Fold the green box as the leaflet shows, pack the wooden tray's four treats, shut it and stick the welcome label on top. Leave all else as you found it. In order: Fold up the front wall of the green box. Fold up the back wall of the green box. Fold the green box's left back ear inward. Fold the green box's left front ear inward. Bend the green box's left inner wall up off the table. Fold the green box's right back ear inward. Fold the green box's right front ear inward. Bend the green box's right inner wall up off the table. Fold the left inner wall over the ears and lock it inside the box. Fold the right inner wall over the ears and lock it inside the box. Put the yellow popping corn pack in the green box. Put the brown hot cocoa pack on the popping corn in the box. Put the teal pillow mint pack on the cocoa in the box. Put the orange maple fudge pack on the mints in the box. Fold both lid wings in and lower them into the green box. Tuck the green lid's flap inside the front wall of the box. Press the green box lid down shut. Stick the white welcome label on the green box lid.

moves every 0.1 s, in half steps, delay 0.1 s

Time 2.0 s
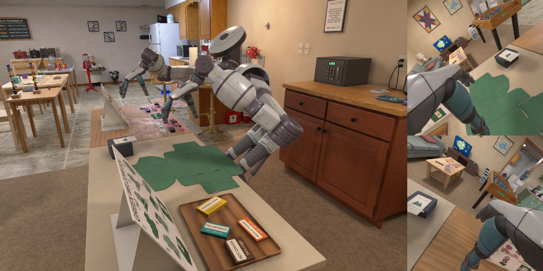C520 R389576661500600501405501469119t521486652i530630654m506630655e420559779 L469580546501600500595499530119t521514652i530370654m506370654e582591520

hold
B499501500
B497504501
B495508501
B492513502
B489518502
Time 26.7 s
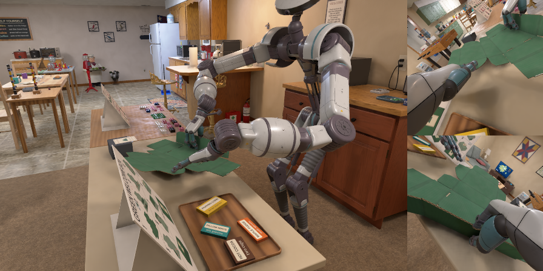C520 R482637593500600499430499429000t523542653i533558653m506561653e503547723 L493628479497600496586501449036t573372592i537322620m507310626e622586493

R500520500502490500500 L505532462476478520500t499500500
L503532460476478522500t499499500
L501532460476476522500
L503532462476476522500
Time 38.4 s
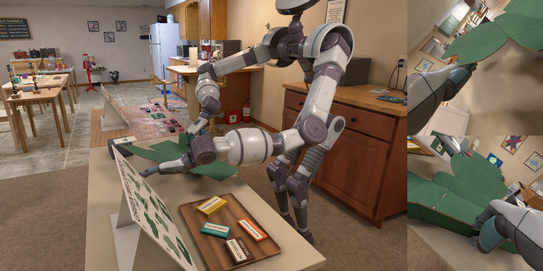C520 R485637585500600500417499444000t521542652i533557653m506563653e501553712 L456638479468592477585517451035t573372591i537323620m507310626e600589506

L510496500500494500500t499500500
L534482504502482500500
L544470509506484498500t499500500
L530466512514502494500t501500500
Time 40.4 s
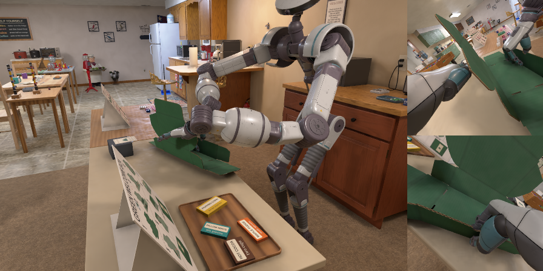C520 R485637585499600499417499444000t521542652i533557652m506562653e501553712 L471614516490598516573518434034t572372592i537323620m507310626e600586503

hold
Lt502501500
L500502502
L508498520496500502500e520504492
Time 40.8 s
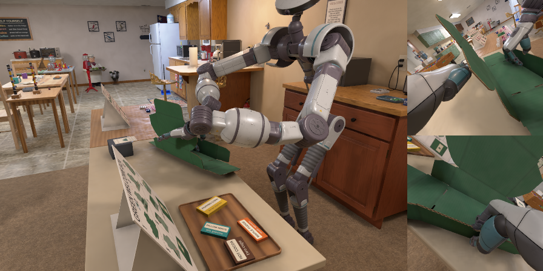C520 R485637585499600499417499444000t521541652i533557652m506562653e501553712 L471614516490598517572519433034t571372592i537323620m507310626e600586503

R502530502502498500500 L517492542492498504500
R504528504496498508500 L525490554490498506500
R506528506488496518500 L529494558490498508500t501500500
R508528508484494522500e524532532 L531504554488498510500
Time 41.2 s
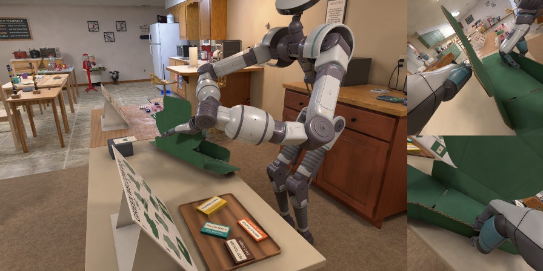C520 R485637585493600495418492444000t521541652i533557652m506562653e502555715 L476612526486598510573518434034t572372592i537323620m507310626e607589502

R508528508484494524500e524532530 L535514552488498510500t502500500
R506528506484494524500 L535528544486498510500t503501500
R506528506484494524500 L534544536486498510500t503501500
R504530506484494524500 L528552526484498512500
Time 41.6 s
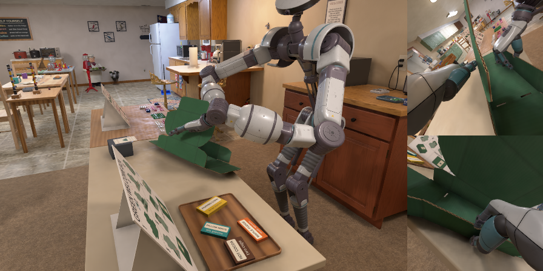C520 R486636586478596483423472443000t521543652i533558653m506563653e507560721 L483616535478598501573517434035t574372592i537323620m507310626e619594502

R502530504484494524500 L522560518484498510500t503501500
R498530502488496516500 L514566510484498510500
L506568500484498510500
L500570494480498510500
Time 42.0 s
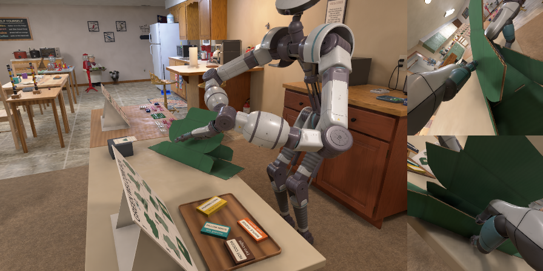C520 R487636586470592474428460443000t521544651i534559653m506564654e511564726 L487627537471595490573515433035t575373591i537323620m507310626e627599505

L496566488478498510500t499500500
L496546492t499500501
L498528496492500502500
hold
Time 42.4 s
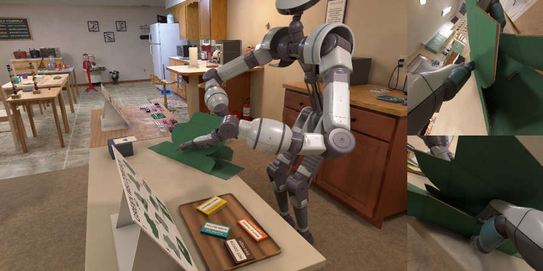C520 R487636586469592474428460443000t521544651i534559653m506564654e511564726 L487634535466592483573515434031t566368589i537323620m507310626e631602507

Lt507505503
Lt508505504
Lt511506504
Lt512506504
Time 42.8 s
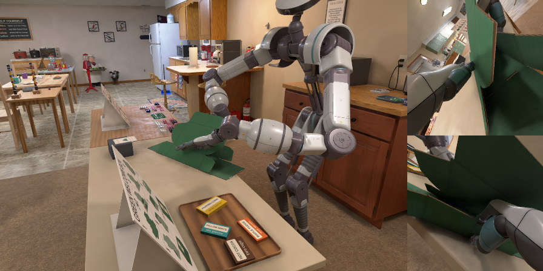C520 R487636586469592474428460443000t521544651i534559653m506564654e511564726 L487634536466592483573515434032t566369591i537323620m507310626e631602507

Lt512507504
hold
hold
Lt515508502
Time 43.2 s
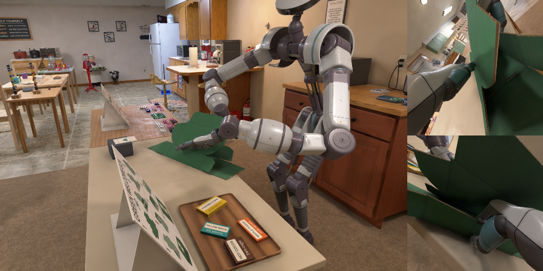C520 R487636586469592474428460443000t521544651i534559653m506564654e511564726 L486634536466592483574515434033t567370592i537323620m507310626e631602507

hold
Lt514507503
L498514498t515507502
hold
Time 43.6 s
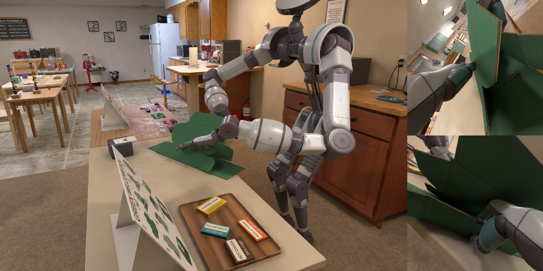C520 R487636586469592474428460443000t521544651i534559653m506564654e511564726 L486634535466592483574515434034t569371592i537323620m507310626e631602507

Lt513507503
Lt513507502
Lt514507502
hold
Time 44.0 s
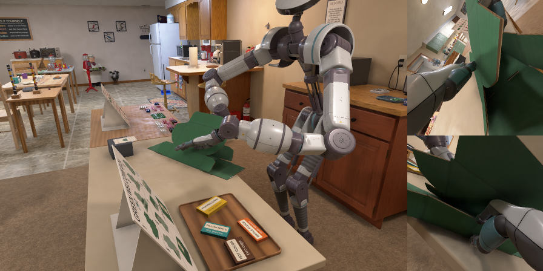C520 R487636586469592474428460443000t521545651i534559653m506565654e511564726 L486634535466592483574515434034t570371592i537323620m507310626e631602507

Lt513507502
Lt514508502
hold
Lt516508501
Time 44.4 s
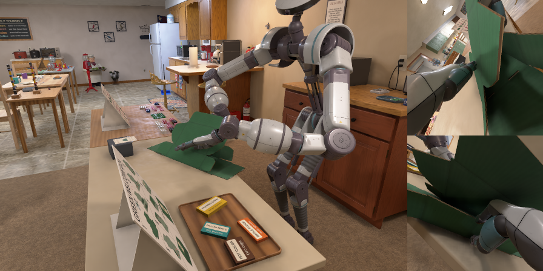C520 R487636586469592474428460443000t521545651i534559653m506565654e511564726 L486634535466592483574515434035t571372592i537323620m507310626e631602507

Lt517508501
Lt517508501
hold
hold
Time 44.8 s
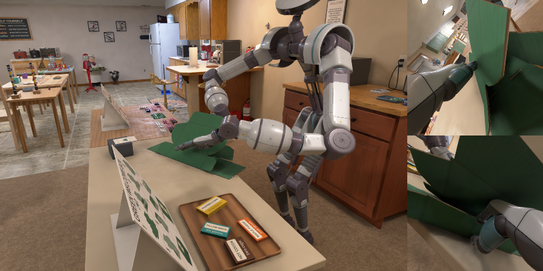C520 R487636586469592474428460443000t521545651i534559653m506565654e511564726 L486634535466593483574515435036t574373592i537323620m507310626e631602507

Lt513507501
hold
Lt512506501
Lt510506501
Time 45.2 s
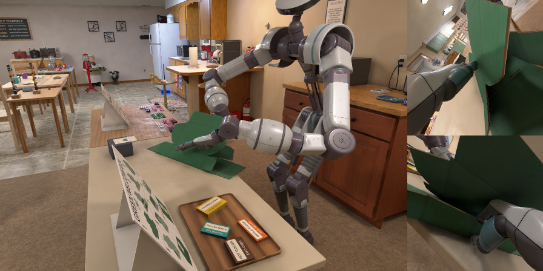C520 R487636586469592474428460443000t521545651i534559653m506565654e511564726 L486634535466593483574515434036t574373591i537323620m507310626e631602507

Lt509505501
Lt508505502
Lt503502502
Lt501501503
Lt500501503
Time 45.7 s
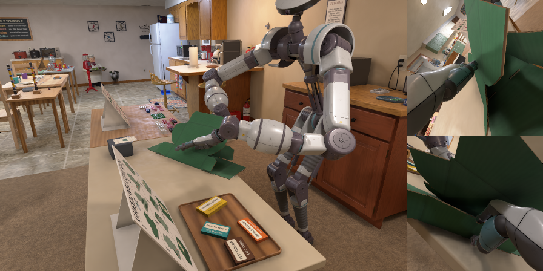C520 R487636586469592474428460443000t521545651i534559653m506565654e511564726 L487635535466592483574515434036t572373591i537323620m507310626e631602507

Lt500501502
L494508496496502498500
L476496482508504492500t502501501
R490528496504502502500 L458482465520506484500
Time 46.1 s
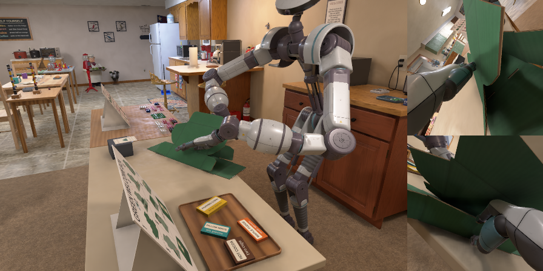C520 R487636586469592474428460443000t521545651i534559653m506565654e511564726 L487635535466593483573514433035t567372593i537323620m507310626e629601506

R488528496510500494500 L445478451530506480500t501500500
R486526494516496486500e478474476 L445488447532506476500t500499499
R484526494520494480500e470462472 L447498439530506476500t498498499
R484524494520494478500e470462468 L451506431528506478500t502499499
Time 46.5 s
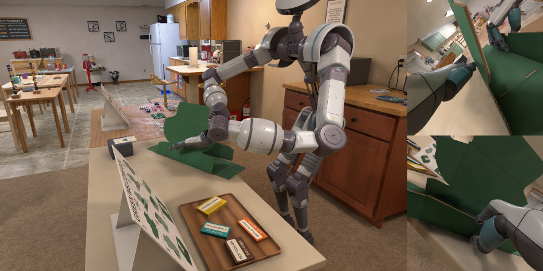C520 R486636586476595480427469439000t521544651i534559653m506565654e507558723 L477631527480598503572517433035t569372593i537323620m507310626e612594504

R486524494520494478500e472464468 L457534429522504486500t503500499
R486522496522494478500 L465556430514502494500
R486522496522494478500 L491570430502500502500
R488522496520494478500 L519566426494498506500
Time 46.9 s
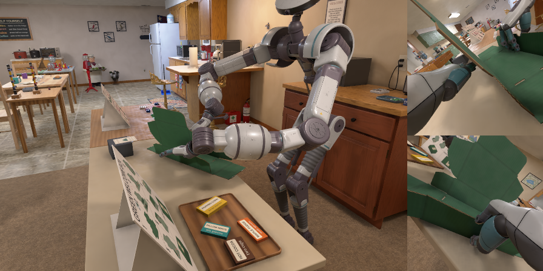C520 R486637585491599493426489433000t521544652i534559653m506563653e501550716 L470638514488598517572521433034t572372592i537323620m507310626e600590507

R492522500514496484500 L549550425490496504500
L565528427492498502500
L575514431492498500500
R498520504500500500500 L577510433492498496500
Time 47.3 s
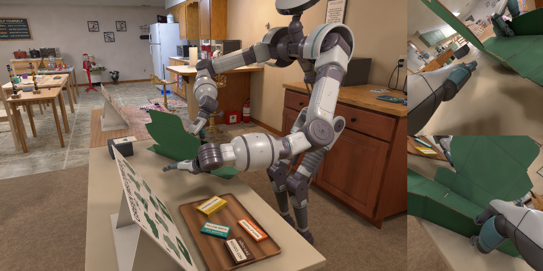C520 R485637585500600500427500431000t521543652i534559653m506563653e499546713 L480646499485598512572520433034t572372592i537323620m507310626e612591502

L579502439490500488500
L575492449490502480500
L548490469492500484500
L518498488
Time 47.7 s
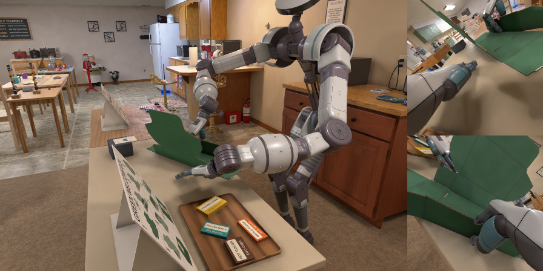C520 R485637585500600500427499431000t521543652i534559653m506563653e499547713 L496645487493600505573509432034t572372592i537323620m507310626e622588495

L500504500500500496500
hold
hold
R498520506496494504500 L532498518498498496500
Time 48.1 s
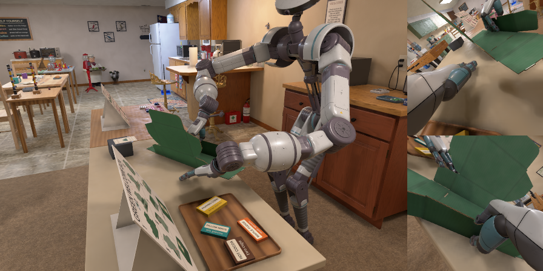C520 R485637585500600500427499431000t521543652i534559653m506563653e499547713 L497645486495600504573507432034t572372592i537323620m507310626e621588495

R500520508492488508500 L568490537496494494500
R502520512488484512500 L591486549494494492500
R502520510488484512500 L587484549494494494500
R500522508492488508500 L575492551
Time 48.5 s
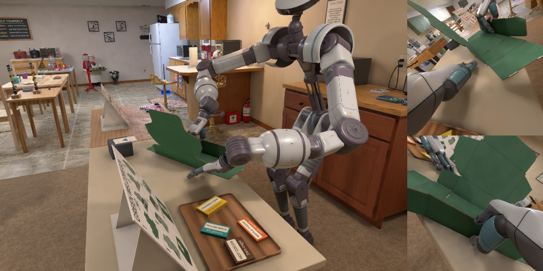C520 R485637585494600493433491426000t522544652i534560654m506562653e502549719 L511642493498600501576502435034t572372592i537323620m507310626e640588491

L565500553
R498522504 L553502557
L543498563502500498500
L525494572
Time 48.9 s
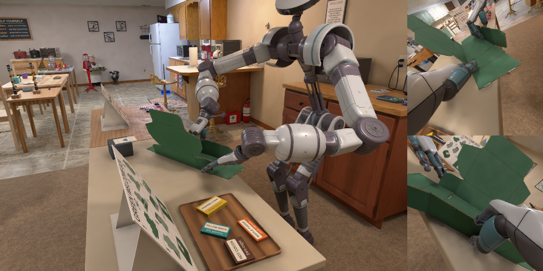C520 R485637585492599490436487424000t522544652i534560654m506561653e502549720 L524641504499600499577500436034t572372592i536323620m507310626e654587490

L507492580i502500500
L487492578
L471492572
L449496557i500499499m500499499
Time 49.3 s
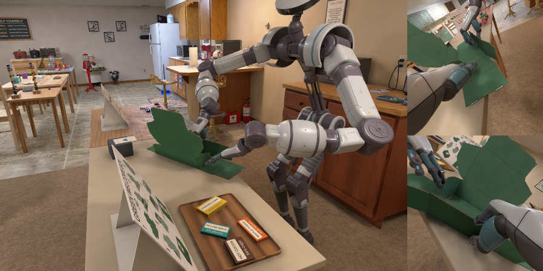C520 R485637585492599490436487424000t522544652i534560654m506561653e502549720 L525639520500600500577500436034t572372592i538324620m506311627e653590493

L431500541
L420510521m500498497
L424516507m500498497
L450514499
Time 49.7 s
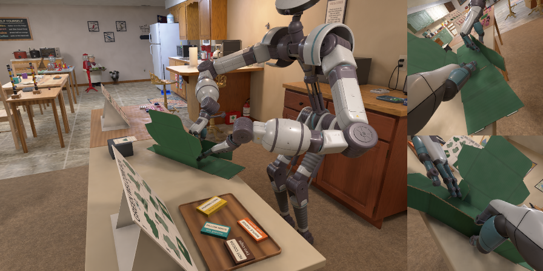C520 R485637585492599490436487424000t522544652i534560654m506561653e502549720 L512639527500600500577500436035t572372592i538323619m507310626e638594497

L486504498m500500499
L536494496
L574488493m499500500
L590492473m499501501
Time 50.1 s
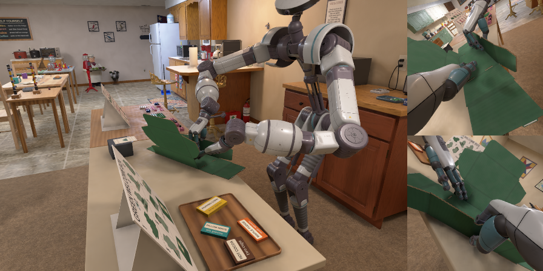C520 R485637585492599490436487424000t522543652i534560654m506561653e502549720 L513639527500600500576500436035t572372592i538323619m507310624e643593496

L589500459
L593508461m500501501
L596510475
L566508491
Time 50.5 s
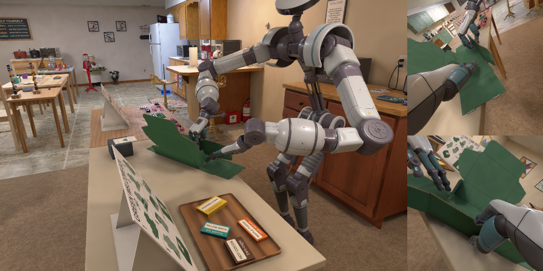C520 R485637585492599490436487424000t522543652i534560654m506561653e502549720 L532639520499600500577501436035t572372592i538323619m506311625e663586490

L524504496
hold
hold
hold
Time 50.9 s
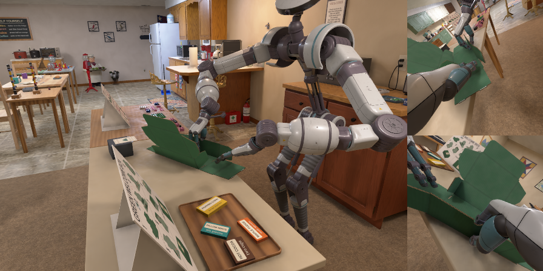C520 R485637585492599490436487424000t522543652i534560654m506561653e502549720 L538639520500600500577500436035t572372592i538323619m506311625e666584489

L544506497
L586510499
L604510523
L591506555
